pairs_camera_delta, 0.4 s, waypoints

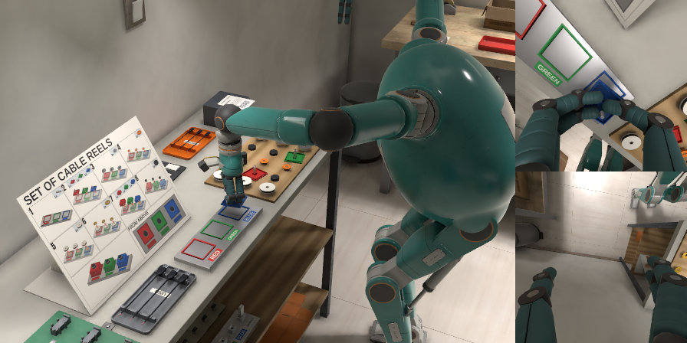R 308 -549 2379, 0 85 53, -25 51 -82, 126, tips 0 -75 146, 12 74 147, -12 74 147. L -68 71 1785, 0 85 53, -31 -50 81, 0, tips 0 10 129, 12 -6 130, -12 -8 131. Base. Camera 1058, 0 -85 -53

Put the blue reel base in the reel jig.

R: position x=+0 y=+0 z=+0 | L: position x=-2 y=+9 z=+8 rotation rx=+1.1 ry=+2.7 rz=+3.8 grip=-1 thumb thumb_x=+0 thumb_y=-1 thumb_z=-1 index index_x=+0 index_y=+0 index_z=+0 middle middle_x=+0 middle_y=+3 middle_z=-1 | base forward=+0 left=+0 turn_left=+0.0
